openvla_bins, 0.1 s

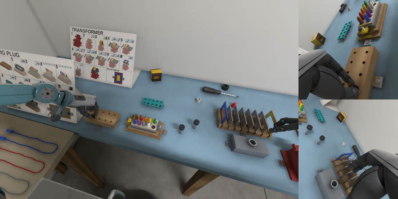R 411 136 393, 1 67 74, -26 -72 65, 96, tips 15 -12 123, 21 106 124, 4 106 125. L -266 73 641, 0 67 74, -83 42 -38, 0, tips 15 -36 125, 16 -58 126, 7 -44 73. Base. Head 15 48. Camera 577, 0 -67 -74

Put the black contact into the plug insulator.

128 128 128 128 128 128 255 128 128 128 128 128 128 128 128 128 128 126 126 128 128 128 2 128 126 128 128 129 128 128 128 127 128 128 128 128 128
